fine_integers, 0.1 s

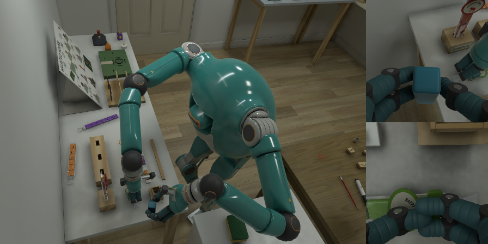R 513 125 13, 0 0 -100, 18 98 0, 0, tips 0 -4 126, 12 -2 125, -12 -2 125. L 507 271 171, 59 -38 -72, -54 -84 0, 17, tips 0 17 145, 12 -18 146, -12 -17 146. Base. Camera 714 620 1040, -42 -53 -74, -85 51 11
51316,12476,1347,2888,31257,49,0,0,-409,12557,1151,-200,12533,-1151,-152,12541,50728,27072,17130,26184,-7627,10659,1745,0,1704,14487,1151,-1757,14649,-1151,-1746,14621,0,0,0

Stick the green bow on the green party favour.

51208,12310,949,2851,31345,-171,0,0,132,12361,1152,-400,12635,-1151,-358,12627,50856,27086,17171,26181,-7628,10663,276,0,-975,13123,1152,613,13623,-1152,734,13438,-2,-10,-2
